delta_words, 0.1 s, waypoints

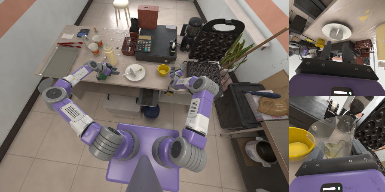R 287 801 646, 23 24 94, 77 -64 -2, 80. L -227 765 574, 57 73 37, -55 0 84, 36. Camera 928, 0 91 42, 100 0 0

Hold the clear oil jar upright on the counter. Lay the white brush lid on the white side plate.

R left 2 up 1 away 5 tipright 4 close 9 L right 0 tipaway 0
